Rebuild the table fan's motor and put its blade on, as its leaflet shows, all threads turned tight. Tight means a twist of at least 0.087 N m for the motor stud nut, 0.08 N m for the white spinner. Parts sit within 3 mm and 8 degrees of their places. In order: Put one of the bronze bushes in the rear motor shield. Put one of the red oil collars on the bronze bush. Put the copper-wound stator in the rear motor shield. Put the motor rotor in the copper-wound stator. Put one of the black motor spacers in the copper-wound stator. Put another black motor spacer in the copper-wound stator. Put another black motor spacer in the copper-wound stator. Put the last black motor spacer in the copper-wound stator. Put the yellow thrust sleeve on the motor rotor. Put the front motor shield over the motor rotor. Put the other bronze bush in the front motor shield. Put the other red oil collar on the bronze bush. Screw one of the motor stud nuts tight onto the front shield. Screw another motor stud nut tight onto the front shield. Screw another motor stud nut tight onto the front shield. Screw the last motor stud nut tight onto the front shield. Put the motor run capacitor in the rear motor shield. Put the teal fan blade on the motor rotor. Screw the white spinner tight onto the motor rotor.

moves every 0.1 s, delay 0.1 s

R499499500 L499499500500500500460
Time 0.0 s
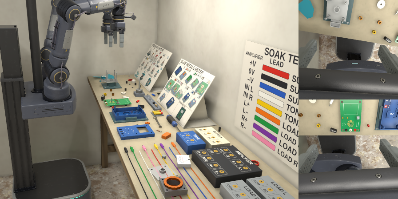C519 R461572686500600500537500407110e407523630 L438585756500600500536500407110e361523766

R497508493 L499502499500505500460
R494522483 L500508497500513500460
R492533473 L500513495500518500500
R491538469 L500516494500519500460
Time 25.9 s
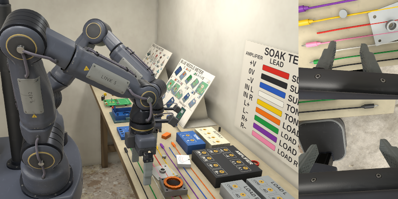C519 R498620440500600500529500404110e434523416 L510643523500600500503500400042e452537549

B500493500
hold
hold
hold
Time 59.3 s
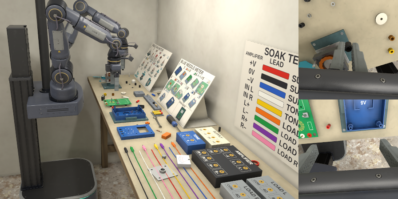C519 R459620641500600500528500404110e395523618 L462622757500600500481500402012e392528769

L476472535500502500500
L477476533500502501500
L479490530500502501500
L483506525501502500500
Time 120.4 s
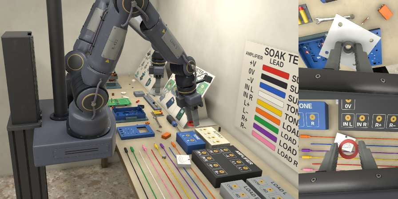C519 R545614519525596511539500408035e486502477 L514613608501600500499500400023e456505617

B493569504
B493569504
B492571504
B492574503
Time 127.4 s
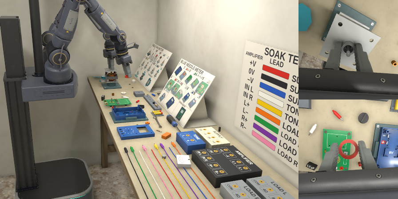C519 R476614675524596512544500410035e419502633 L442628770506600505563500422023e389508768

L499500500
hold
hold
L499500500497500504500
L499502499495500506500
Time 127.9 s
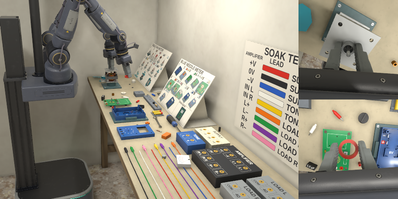C519 R476614675524596512544500410035e419502633 L442628770506600504563500422023e389508768

L499504499496500505500
L498506500
L498507500
L499507500
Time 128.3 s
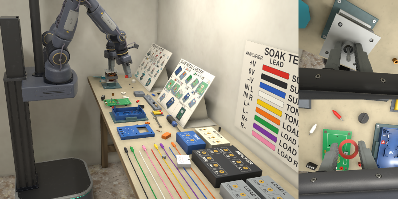C519 R476614675524596512544500410035e419502633 L442630770500600500563500422023e392511771

L500505500
L500503500
L499502500
L499502500
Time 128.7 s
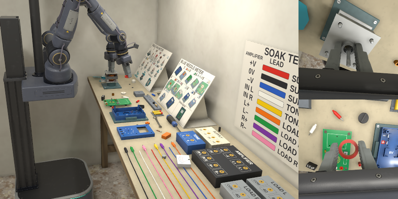C519 R476614675524596512544500410035e419502633 L442633770500600500563500422023e394512771

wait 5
L499499499
hold
hold
hold
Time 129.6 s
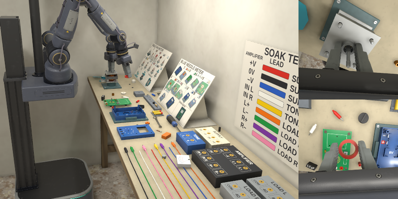C519 R476614675524596512544500410035e419502633 L442633770500600500563500422023e394512771

hold
L499500500500500500510
L499501500500500500508
hold
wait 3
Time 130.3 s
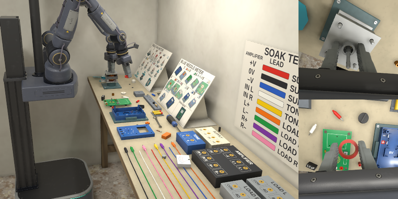C519 R476614675524596512544500410035e419502633 L442634770500600500563500422031e395512771

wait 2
L499483499
L499466499
L499456499
L499455497500501500496
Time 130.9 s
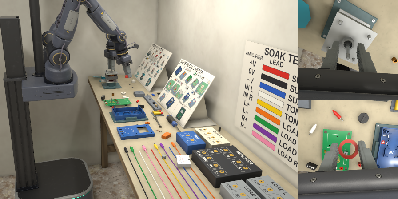C519 R477614675524596512544500410035e419502633 L442626770500600500563500422031e390509771

L501465484500506500500
L503481470500511500500
L504501461501514500500
L504517458500516500500
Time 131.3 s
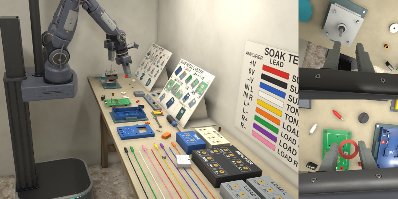C519 R476614675524596512544500410035e419502633 L443612763500600500556500417027e382504768

L504524456500517500500
L504525458500516500500
L504525456500516500500
L504525457500516500500
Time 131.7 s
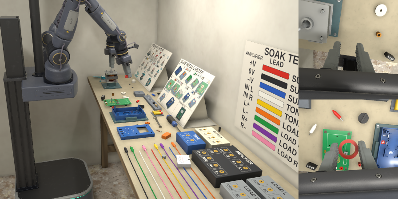C519 R477614675524596512544500410035e419502633 L445621745500600501534501406027e392507761

L504526458499517500500
L504526461499516499500
L503528470500514499500
L501529480500512500500
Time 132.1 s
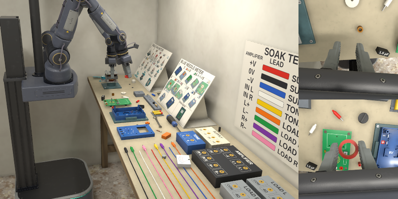C519 R477614675524596512544500410035e419502633 L448633727500600500510500400027e404514752

L500526489499507500500
L500520496
L499512500
L499504500
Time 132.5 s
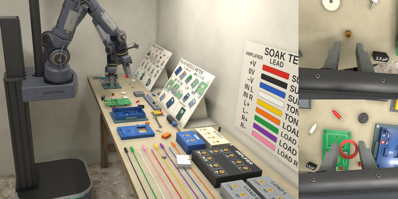C519 R477614675524596512544500410035e419502633 L449644721500600500498500400027e412521747

hold
hold
L499500501
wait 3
L500512500
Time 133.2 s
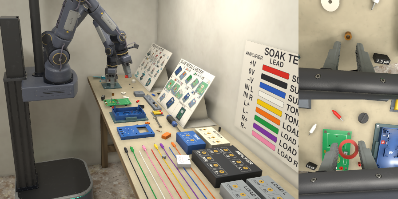C519 R477614675524596512544500410035e419502633 L449645721500600500499500400027e413522746

L501525501
L501526501
L500520500
L499511500
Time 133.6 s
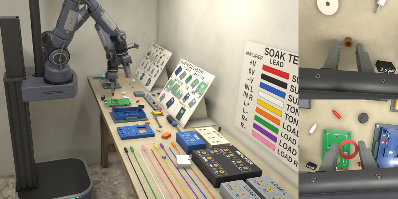C519 R477614675524596512544500410035e419502633 L449654721500600500499500400027e417528744

hold
hold
L499499501500500500473
hold
hold
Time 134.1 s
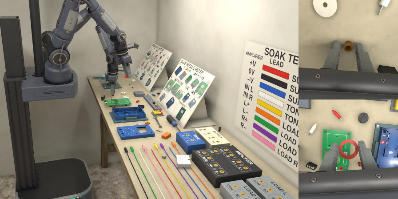C519 R476614675524596512544500410035e419502633 L449657721500600500499500400027e419530743

hold
L499499500
hold
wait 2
L499482500
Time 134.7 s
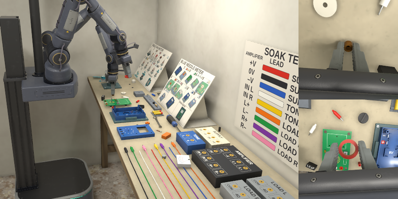C519 R477614675524596512544500410035e419502633 L450657721500600500499500400015e419529743

L499463501
L499452503e476472517
L498450506500501500500e474473521
L496453517500503500500
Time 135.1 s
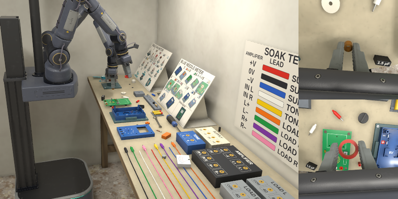C519 R476614675524596512544500410035e419502633 L450643721500600500499500400015e412521747

L494458530500505500500
L493466539500506500500
L493472544500506501500
L493475546500506501500
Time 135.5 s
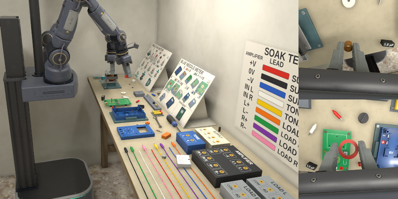C519 R476614675524596512544500410035e419502633 L447625733501600500492500400015e398511759

L493475548501507500500
L492475547501507500500
L492476546500506500500
L493483545500506500500
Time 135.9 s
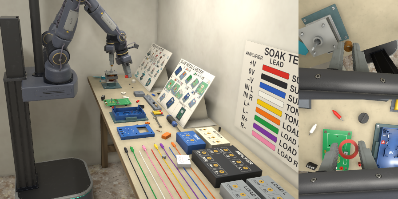C519 R476614675524596512544500410035e419502633 L444614753500600500482500402015e385507771

L494494539500506500500
L496508524
L498516510
L499513502
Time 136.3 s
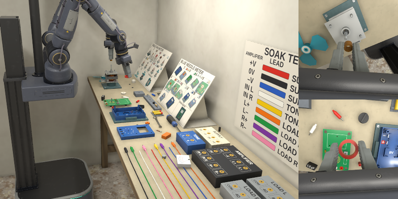C519 R476614675524596512544500410035e419502633 L442612769500600499475499403015e379506777

hold
L499500500
hold
hold
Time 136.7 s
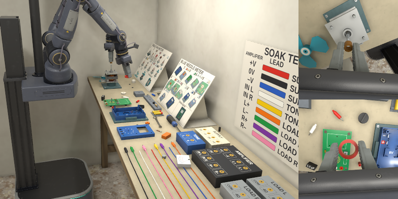C519 R476614675524596512544500410035e419502633 L441615770500600500475500403015e381507777

L500504500
L500508500
L499510500
L499509500
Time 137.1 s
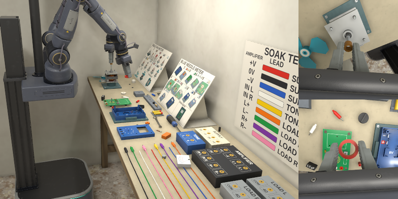C519 R476614675524596512544500410035e419502633 L442618770500600500475500403015e382508777

L499510500
L498512500500500499500
L498511500499500494500
L498507500498500490500
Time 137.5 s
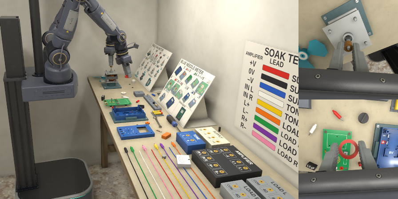C519 R477614675524596512544500410035e419502633 L442623770501600500475500403015e385510778

L497505500498500492500
L497505500
L499504500499500499500
L500503500499500499500
